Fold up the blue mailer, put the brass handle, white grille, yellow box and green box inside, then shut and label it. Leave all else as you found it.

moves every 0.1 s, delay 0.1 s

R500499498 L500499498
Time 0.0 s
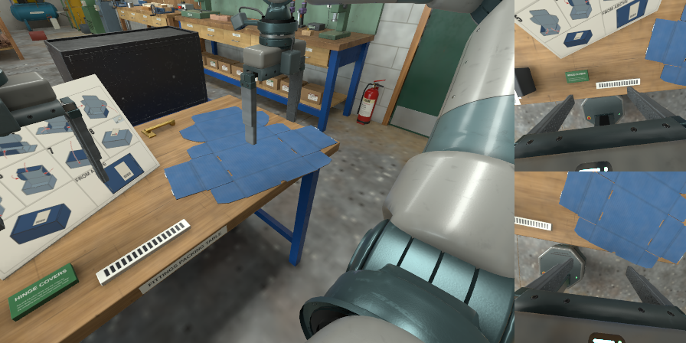C540 R509568368500600500568500573128e592501348 L422568313500600500568500573128e376513242 E453539

R500498498 L500498498
R500495499e498496501 L500495499e500497501
R500490499e498491501 L500491499e500493501
R500485499e498485501 L500485499e500487502
R501480498e499480501 L500480498e500482502
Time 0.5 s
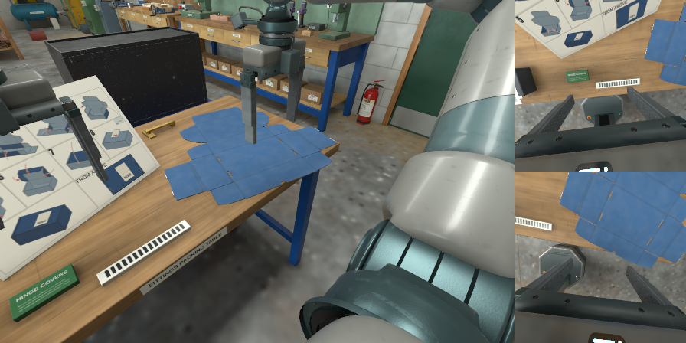C540 R509568368500600500568500573128e592501348 L422568313500600500568500573128e377512242 E453539

R501475498e499475501 L500475498e500477501
R500470498e498472501 L500471498e501473501
R500465498e498470500 L500466498e502471501
R500465499e497470500 L500466499e502471501
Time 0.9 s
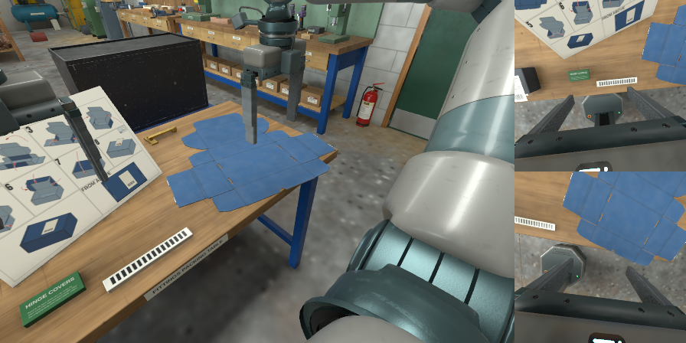C540 R509567368500600500568500573128e592502348 L422568313500600500568500573128e377513242 E453539

R500468499e498471500 L500468499e501472502
R500470499e498471501 L501471498e501473502
R500471498e498472501 L501471498e500473501
R500471498e498472501 L500471498e500473501
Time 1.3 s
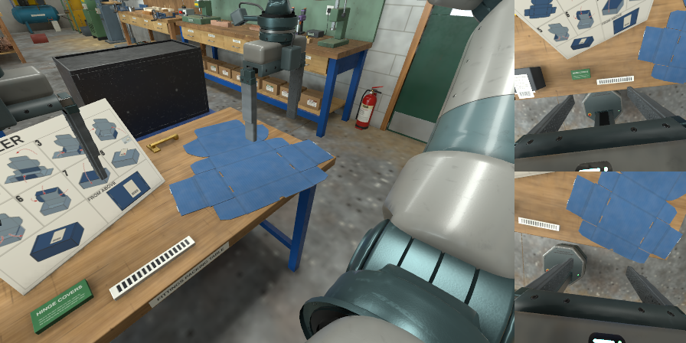C540 R509566368500600500568500573128e592502347 L422567313500600500568500573128e377513242 E453539

R500472498e498472501 L500472498e500474501
R500471498e498472501 L500471498e500474501
R500471498e498472501 L500472499e500474502
R500472498e498472502 L500472499e500474502
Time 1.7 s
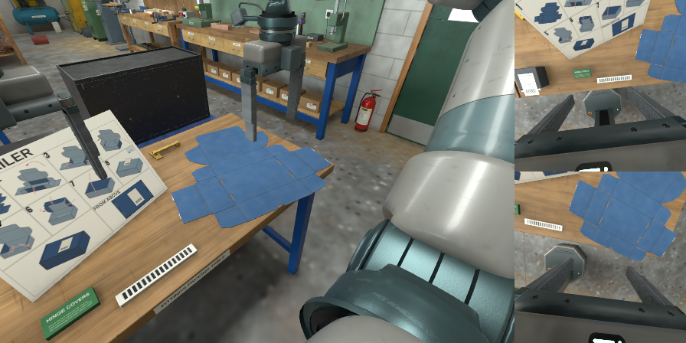C540 R509566368500600500568500573128e592500347 L422566313500600500568500573128e377512242 E453539

R500471498e498471501 L500471499e500473502
R500470499e498471501 L500470498e501472501
R500472499e498472501 L500472498e500473501
R500471498e498472501 L500471498e500473501
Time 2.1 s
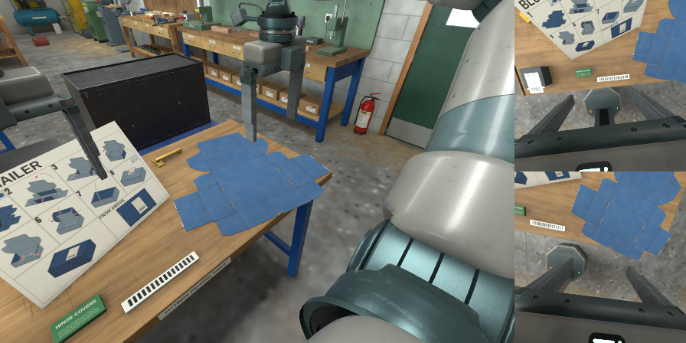C540 R509566368500600500568500573128e592500347 L422567313500600500568500573128e377512242 E453539

R500472498e498472501 L500472498e500474502
R500470498e498472501 L500471498e500473502
R501471498e498472501 L500472498e500474502
R501470498e498472501 L500471498e500473502
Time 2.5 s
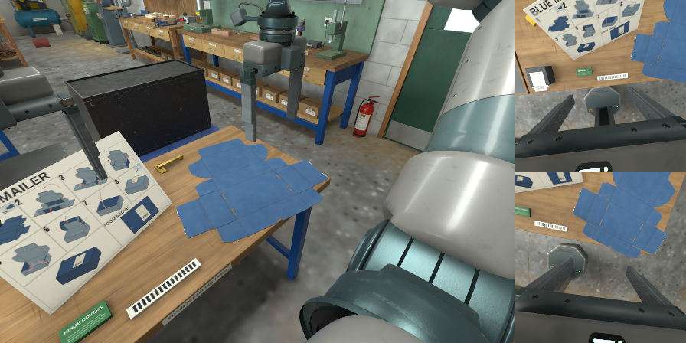C540 R509566368500600500568500573128e592500347 L422567313500600500568500573128e377512242 E453539

R500471498e498472501 L500471498e500473502
R500471498e498472501 L500470498e501473501
R500473498e498473501 L500472498e500474502
R500472498e498472501 L500472498e500474502
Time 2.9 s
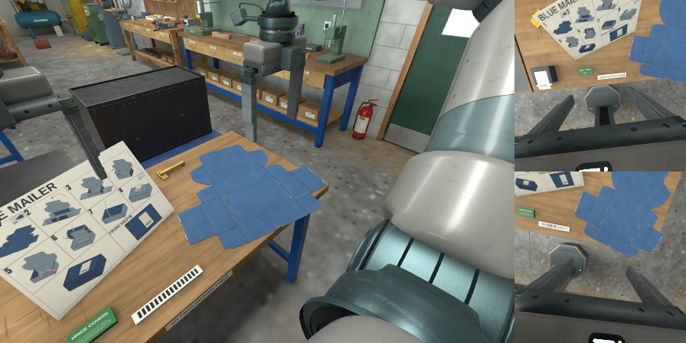C540 R509566368500600500568500573128e592500347 L422566313500600500568500573128e377512242 E453539

R500471498e498472501 L500472498e500473502
R500471499e498472501 L500472498e500473502
R500471498e498472501 L500472498e501473502
R500471498e498472501 L501471498e501474502
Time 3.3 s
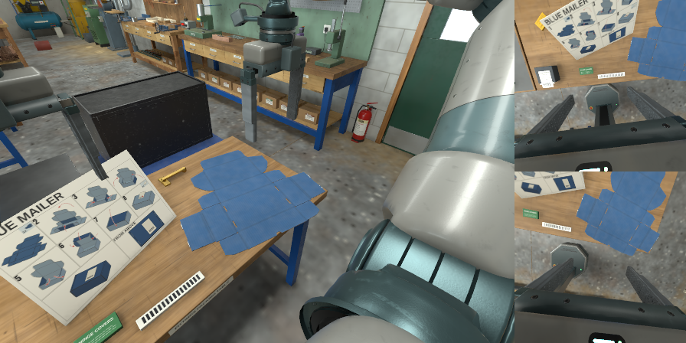C540 R509566368500600500568500573128e592502347 L422567313500600500568500573128e377513242 E453539

R500472498e498473501 L501472498e500474502
R500474498e498473502 L500474498e500475502
R500477498e498475503 L500478498e499477502
R500482498e498479503 L500483498e499481502
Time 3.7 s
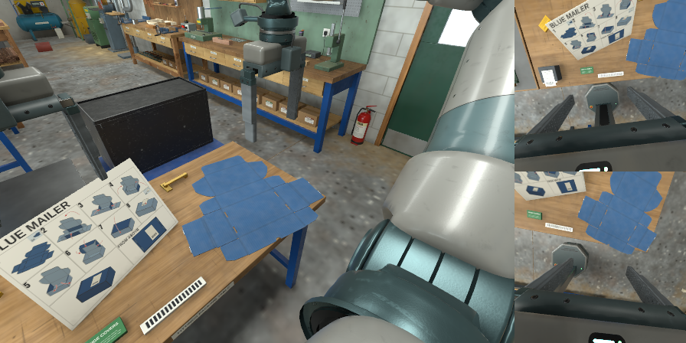C540 R509567368500600500568500573128e592501347 L422567313500600500568500573128e377512242 E453539

R500487498e498485502 L500488499
hold
hold
L500497498
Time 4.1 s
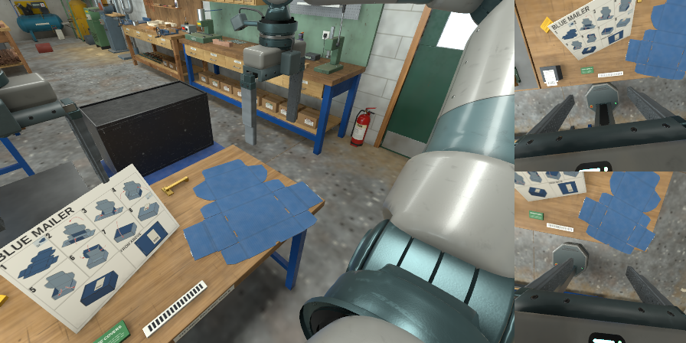C540 R509568368500600500568500573128e592501348 L422569313500600500568500573128e377513242 E453539

hold
R501498498
hold
hold
E503500
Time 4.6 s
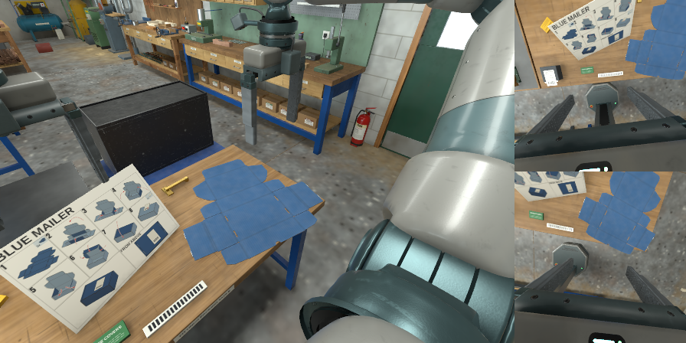C540 R509568368500600500568500573128e592501348 L422568313500600500568500573128e377512242 E453539

E520503
E550508
E584513
E612517
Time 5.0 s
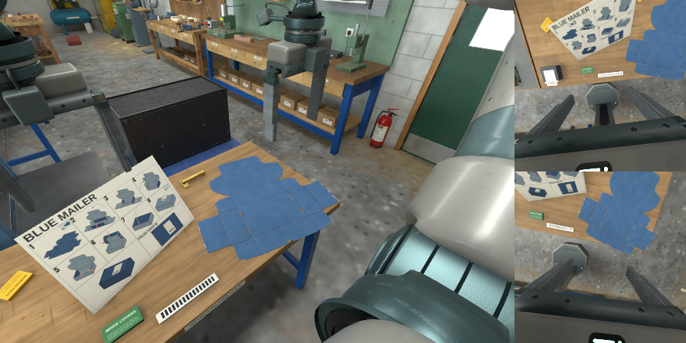C541 R534567364500600500580500560128e612501330 L438568326500600500580500560128e381512264 E463540

E625518
E621518
E600515
E567510
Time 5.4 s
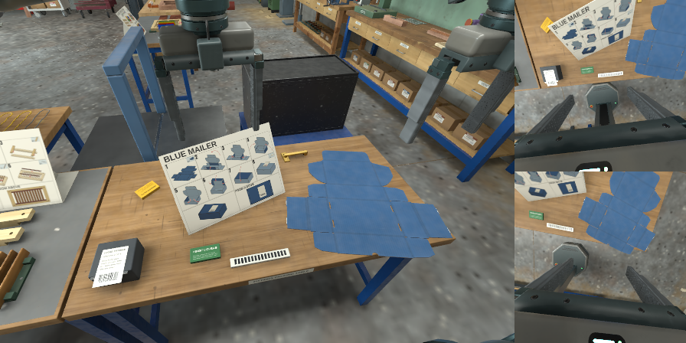C546 R597566331500600500599500513128e648499262 L495566345500600500599500512128e415510319 E493545

hold
hold
hold
hold
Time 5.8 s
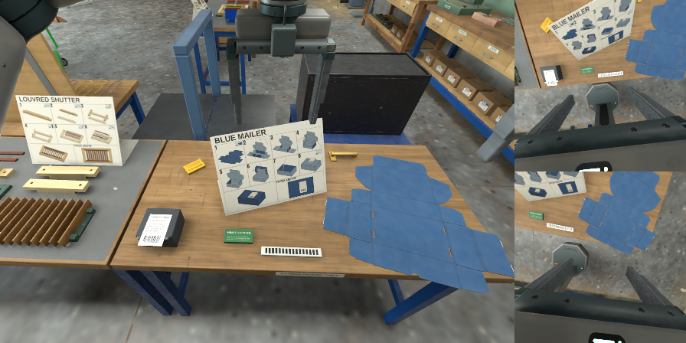C547 R609565319500600500600500501128e651498245 L509565345500600500600500501128e426510329 E500546

hold
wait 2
B500497499
B502491496
B503484493
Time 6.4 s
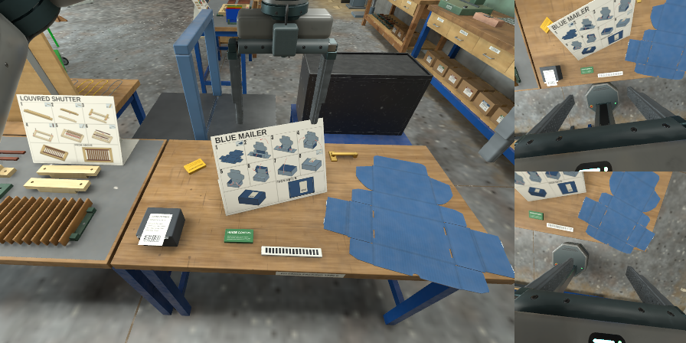C547 R609565318500600500600500500128e653499245 L510565345500600500600500500128e428510329 E500546

B504476490
B505468487
B507462485
B508456482
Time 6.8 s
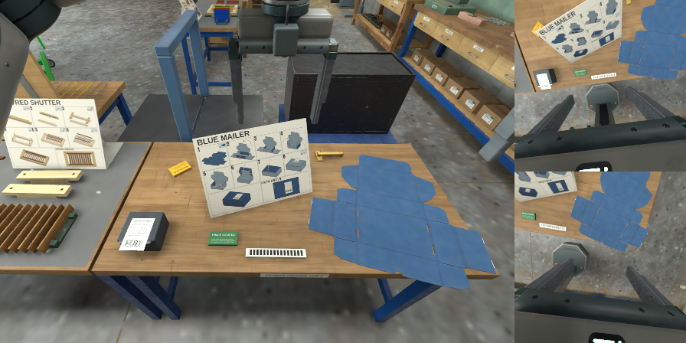C547 R609565318500600500600500500128e652499244 L510565345500600500600500500128e428510329 E500546

B508451480
B508447478
B509443476
B509441475
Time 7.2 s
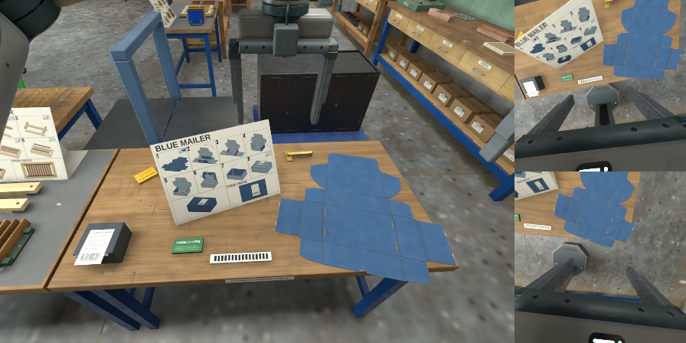C547 R609565318500600500600500500128e652499244 L510565345500600500600500500128e428510329 E500546

B510440475
B510439475
B510439475
B509442476
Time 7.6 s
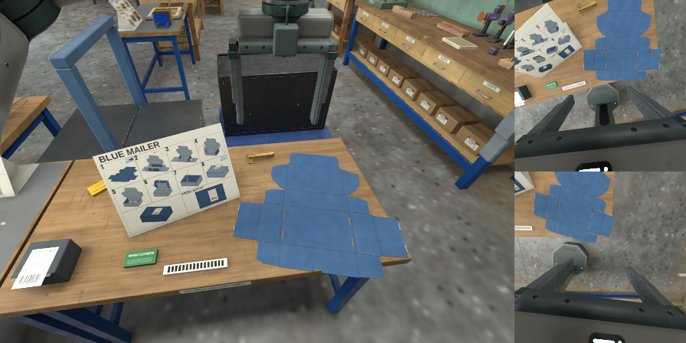C547 R609565318500600500600500500128e651499244 L510566345500600500600500500128e427510328 E500546

B509445477
B508448479
B507453481
B507459483
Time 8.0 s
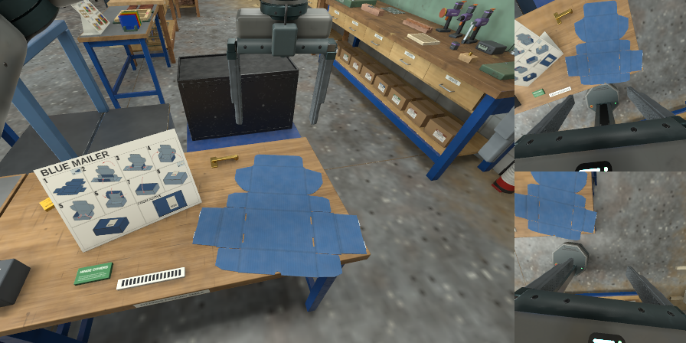C547 R609565318500600500600500500128e650498244 L509565344500600500600500500128e425510328 E500546

B506465485
B505472488
B504479491
B503486494
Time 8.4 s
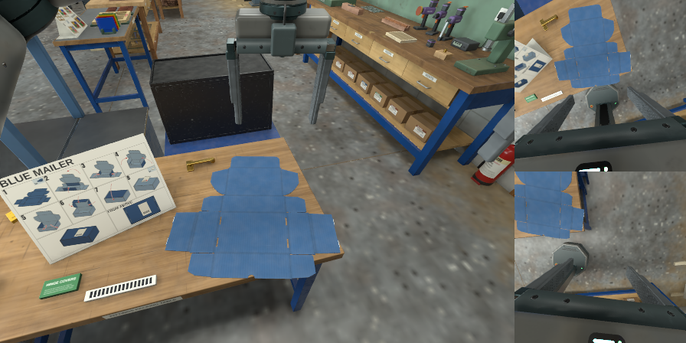C547 R608565318500600500600500500128e650498244 L509566345500600500600500500128e425510329 E500546

hold
hold
hold
hold
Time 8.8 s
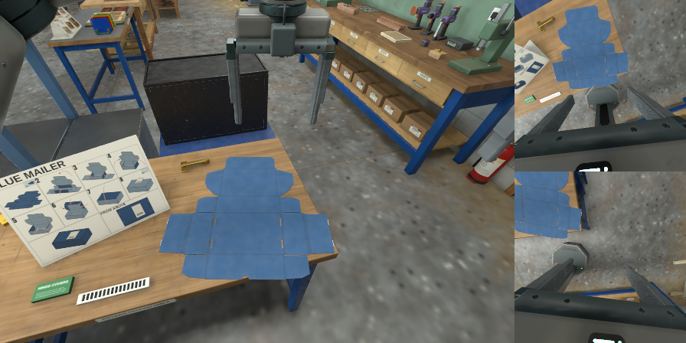C547 R608565318500600500600500500128e651498244 L509565345500600500600500500128e426510329 E500546

hold
hold
hold
hold
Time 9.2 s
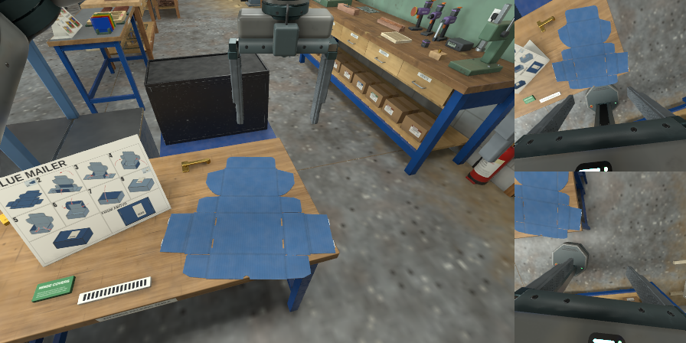C547 R609565318500600500600500500128e651499244 L510565345500600500600500500128e427510329 E500546

hold
hold
hold
hold
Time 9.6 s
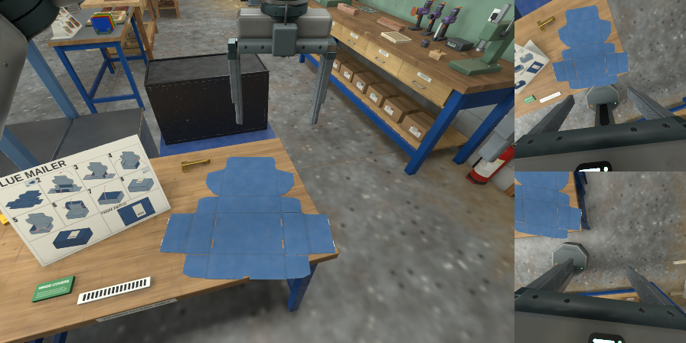C547 R609565318500600500600500500128e651498244 L509565345500600500600500500128e427510329 E500546

hold
R493500502501513511495 L496501483488488497491
R487500505501526523489 L493501468475475494482
R482498511500536533500 L495497458465465491500
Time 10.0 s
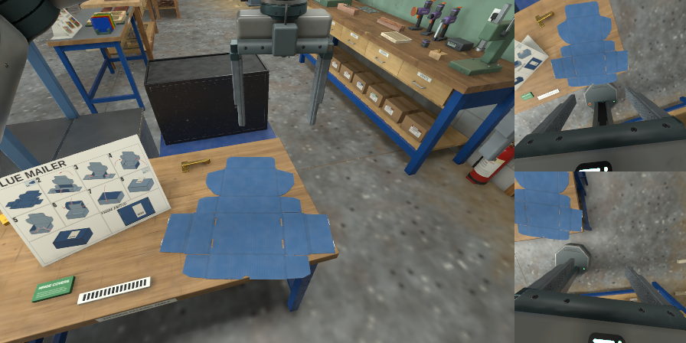C547 R608565319490600501599510489117e654502243 L509566341503599490599498511110e424512330 E500546

R482494516499540537495 L502490457461462490492
R483489521497541538500 L512481463459461488500e472530505
R485485525495540539494 L522473471459461487492e474530504
R488480529493539540500 L530465483459460486500e475530503
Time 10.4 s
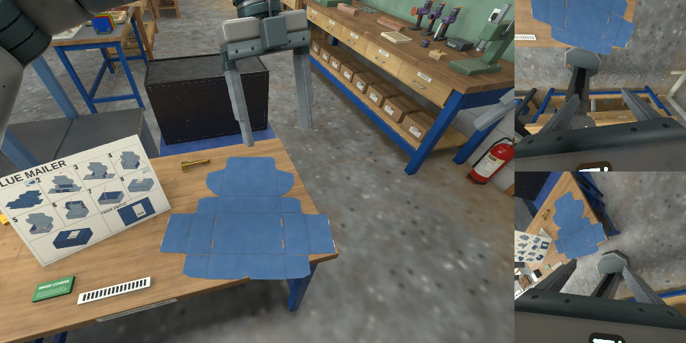C547 R603564324458590510578542453106e660515239 L511563330523588459588499547094e417519331 E500546

R491477533491537541495 L536459495460460485494e476531502
R496475537489536541500 L540454510461460484500e479531502
R502475540487536541495 L541451524461459483494e480530501
R507474544485535542500 L539449539461459483500e481529500
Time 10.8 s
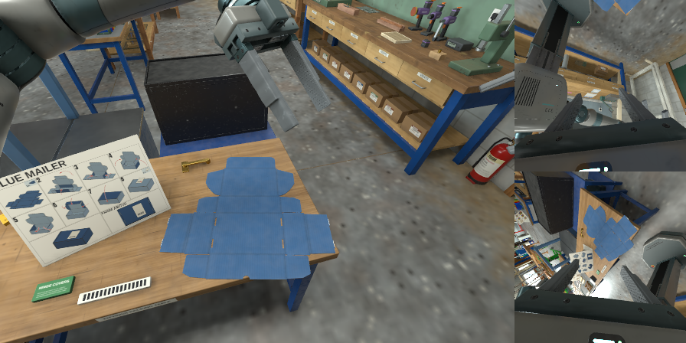C547 R601557336429566526528560425096e665534238 L523551329557560444561514578082e409528331 E500546

R511474546484533543494e503560509 L535450552461458483495e482526499
R515473548484531545500e500550509 L529451566462458483500
R519472549485529546495e499543508 L521456577462458483495
R523474551484528547500 L511462588462458483500
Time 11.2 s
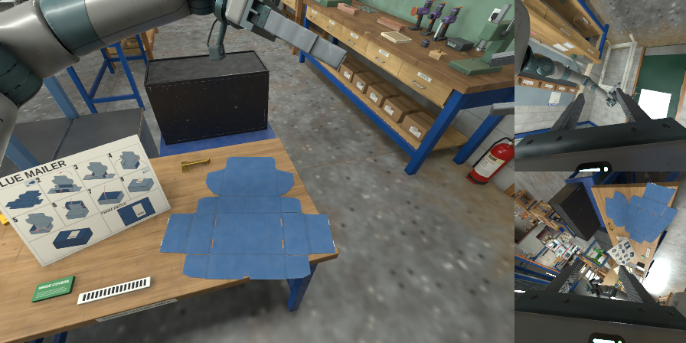C547 R605548353418531548465540415085e667556240 L535534349590522463523546586072e402536331 E500546

R528477552484526547495 L500470596462458484495
R532484553482525547500 L489480602462458484500
R535491553481524547495 L478490606462457485495
R538499553479522548500 L467502607461458485500
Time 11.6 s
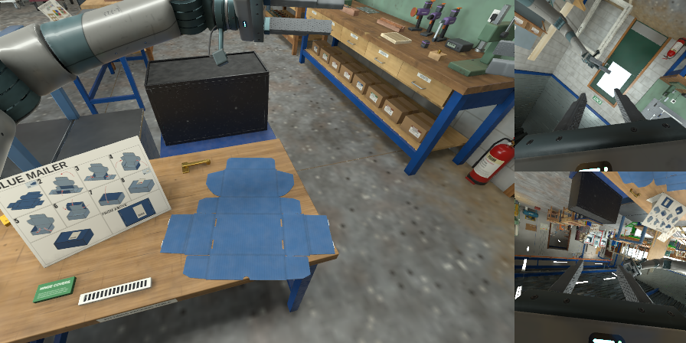C547 R613543368424504565435502424075e666563242 L535528376600501498501573568062e399542330 E500546

R538508553479521548495 L457513605461458485495
R537517553478520548500 L447525601462459486500
R533524550478518545500 L443533591465461487500
R523520536484513533500 L454527563475471491500
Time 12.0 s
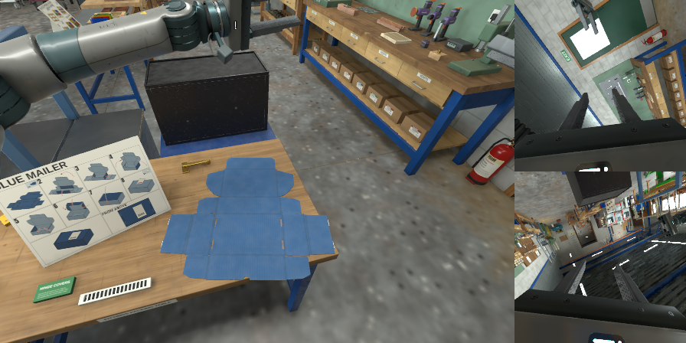C547 R627547388447486583435443449070e664572247 L520534413588495547492597524057e394543328 E500546

L471516534
R503504506496504507500 L486505513494492498500
R500500499
L498499499
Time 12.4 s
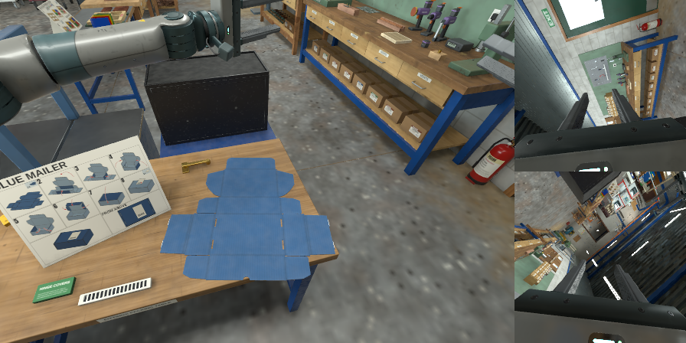C547 R631551393455485588442430458070e664574249 L514538422580498560494599511057e393541327 E500546

hold
hold
hold
R498498498 L498499499
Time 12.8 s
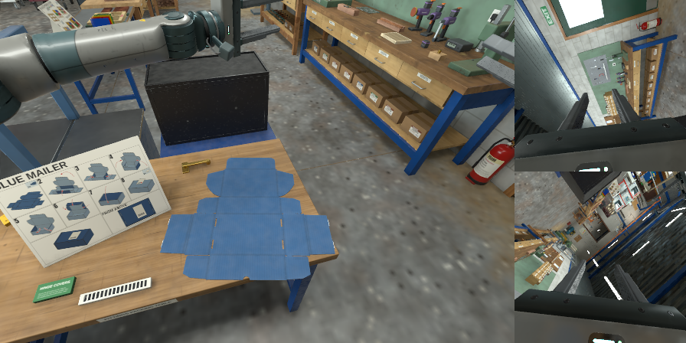C547 R631551393455485588442430459070e664574249 L514538422580498560494599510057e393541327 E500546

R497497496 L497498498
hold
hold
hold
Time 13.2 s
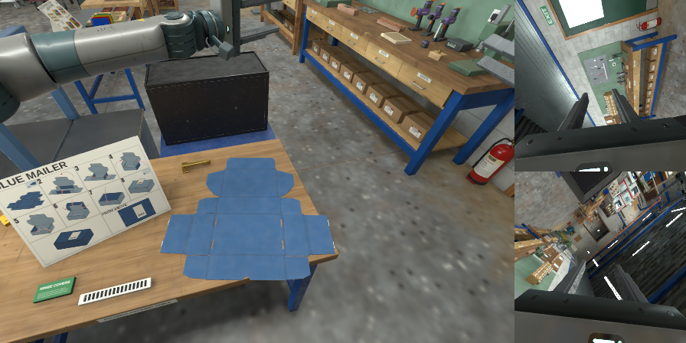C547 R630550393455485588442430459070e664573249 L513538422580498560494599511057e393541327 E500546

L499499498
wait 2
R506515514492505515494 L477518519489489496495
R513533529484510530489 L454538540478478492491
R515552541477513541500 L434558551470469490500
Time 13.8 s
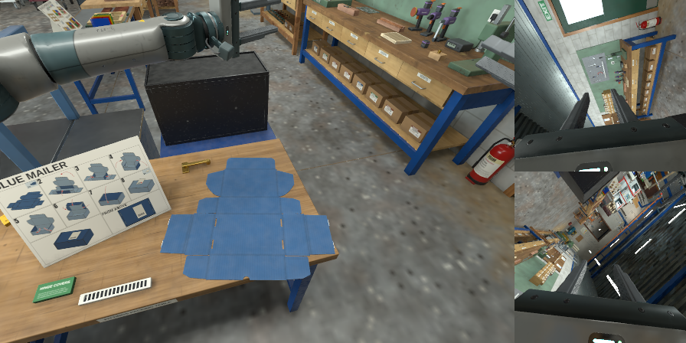C547 R632554397461486591450420466059e663574251 L508543427574502567497600501048e392540327 E500546

R512564544474515545495 L426569550467466489495
R504573542472515545500 L423577540466465489500
R496581537470516545494 L422582528466465489496
R486588531468516544500 L422586515466466490500e503495501
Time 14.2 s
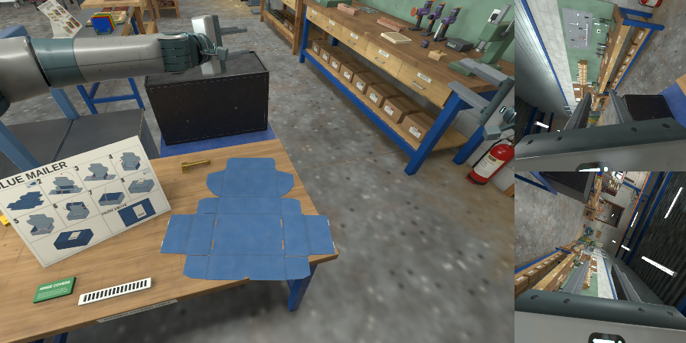C547 R634576411479499598494400498048e661575260 L485566441547522586516593467039e391539326 E500546

R476594526467516543494 L424589505466466490495
R464597519465516541500 L427591494467466491500
R454597513465516539495 L431592483467466490494
R444595505464515537500 L435594472467467490500e502513503
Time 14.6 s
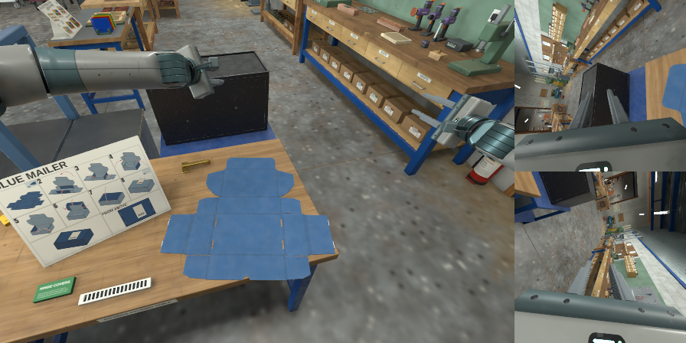C547 R628602419489524596537411527037e658575270 L465591442522547586539576448028e391539326 E500546

R437592498464515534494 L440593463466467490494
R430586490464515531500 L447592453466467489500
R426582484464516528494 L454591445467467489494e502524503
R422576477463516525500 L462590437467467488500
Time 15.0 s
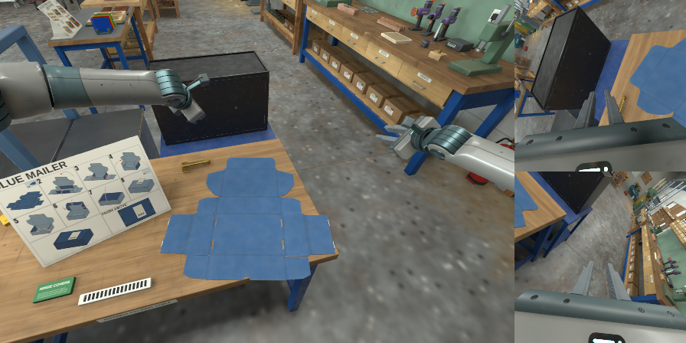C547 R605635418489559580574452547025e648581287 L444625429500577564570546445016e389546325 E500546

R418571470463517522493 L469587431467466487493
R417564463462519519500e453519548 L477585424467465486500
R415558457461520515492e448518548 L484581420467464485492
R415550450460523511500e442516549 L492577415466462485500
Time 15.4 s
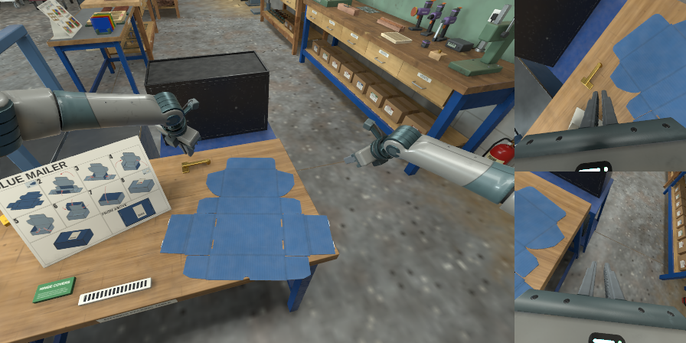C547 R580658408485584552590490542010e634588301 L436653406495595531593516466000e388557324 E500546

R416543444459526506490e435516549 L499569417467462486500
R421532438458530500500e428513549 L502548438476471490500
R430522438460531495500e425510546 L502526464486483494500
R451511453471523493500
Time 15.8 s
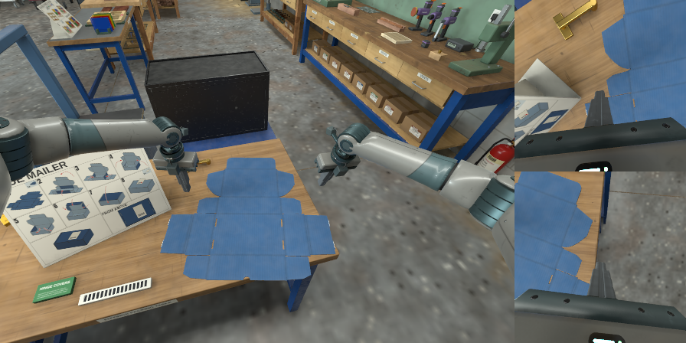C547 R554670390492599514599506512000e615592315 L436671385502600502600498498000e387567323 E500546

R474504472
R491500488493506497500
hold
hold
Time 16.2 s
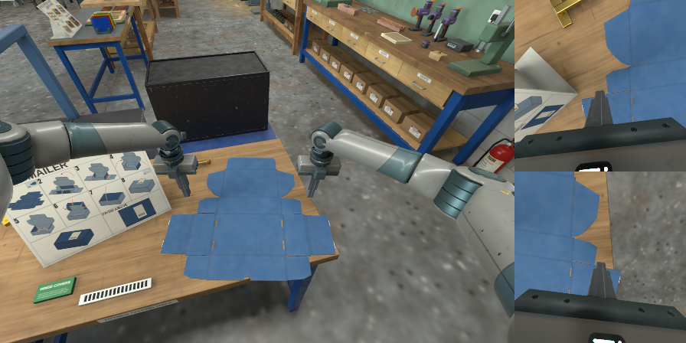C547 R548672383498600500600502499000e606593320 L436672384503600500600497500000e387568322 E500546

hold
R500500499
hold
R501500499 L501499499
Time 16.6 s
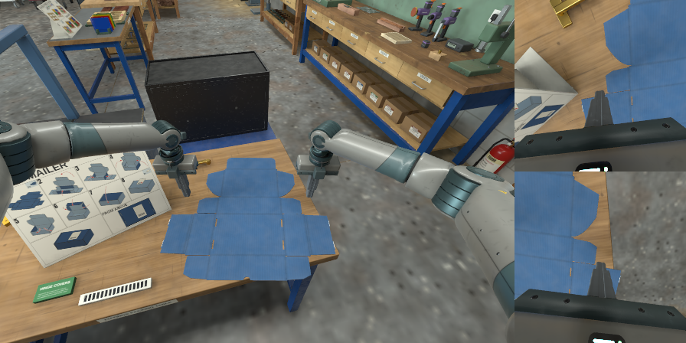C547 R548672383498600500600502499000e606593320 L436672384503600500600497500000e387568322 E500546

R502500499
R502500499
L501498498
hold
hold
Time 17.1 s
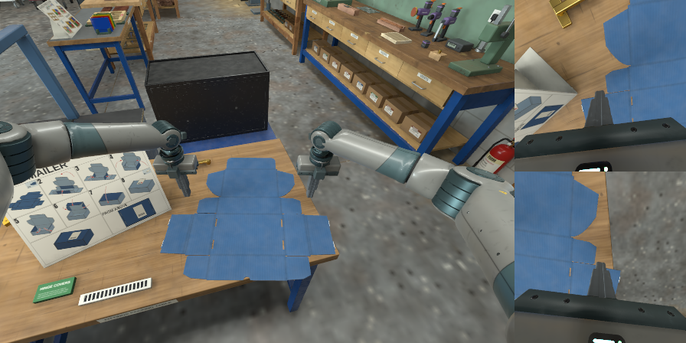C547 R548672383498600500600502499000e606593320 L436672384503600500600497500000e387568323 E500546

L500499499
hold
R500511499 L501511499
R499533500 L503532499
R498549500 L504548499e520531505
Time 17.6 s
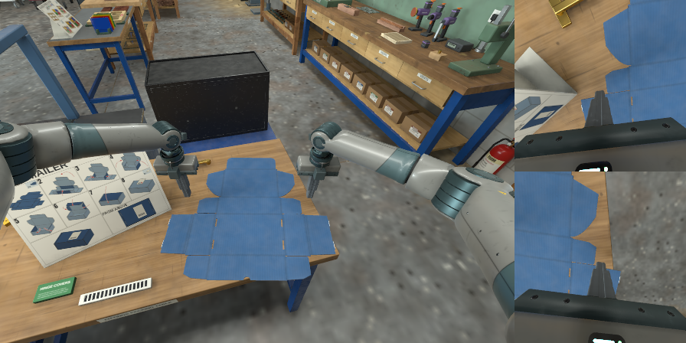C547 R548676383498600500600502499000e605595320 L437675384503600500600497500000e388570323 E500546

R498551500 L504552499e522533505
R498543499 L503543499
R499532499 L502532499
R500521498 L501520498
